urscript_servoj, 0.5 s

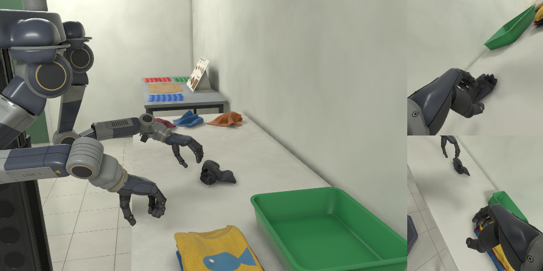R joints -29 -43 58 125 68 -69 -51, 280 -282 917, 8 5 -100, 85 53 9, 41, tips 15 19 124, 21 75 125, 4 75 125, -12 76 122, -27 78 110. L joints 28 -8 -10 98 55 -52 -68, 471 173 862, 40 -21 -89, -79 42 -45, 44, tips 15 -17 124, 21 -76 125, 4 -76 126, -12 -77 121, -27 -79 110. Torso joints 650. Base. Camera 300 -1071 1377, 17 94 -31, 98 -18 -1
servoj([-0.5131, -0.7550, 1.0139, 2.1869, 1.1827, -1.1968, -0.8889]) # right
rq_move(146) # right
set_thumb([0.015, 0.019, 0.124]) # right
set_index([0.021, 0.075, 0.125]) # right
set_middle([0.004, 0.075, 0.125]) # right
set_ring([-0.012, 0.076, 0.122]) # right
set_little([-0.027, 0.078, 0.110]) # right
servoj([0.4964, -0.1480, -0.1724, 1.7130, 0.9573, -0.9103, -1.1858]) # left
rq_move(137) # left
set_thumb([0.015, -0.017, 0.124]) # left
set_index([0.021, -0.076, 0.125]) # left
set_middle([0.004, -0.076, 0.126]) # left
set_ring([-0.012, -0.077, 0.121]) # left
set_little([-0.027, -0.079, 0.110]) # left
set_torso([0.650])
set_base([0.000, 0.000, 0.0000])

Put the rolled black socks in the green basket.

rq_move(144) # right
set_ring([-0.012, 0.075, 0.122]) # right
set_little([-0.027, 0.077, 0.110]) # right
servoj([0.4481, -0.0259, -0.2158, 1.8841, 0.5396, -1.2298, -0.7461]) # left
rq_move(136) # left
set_index([0.021, -0.077, 0.125]) # left
set_middle([0.004, -0.077, 0.125]) # left
set_ring([-0.013, -0.076, 0.122]) # left
set_little([-0.027, -0.079, 0.109]) # left
set_base([0.000, 0.000, 0.0001])
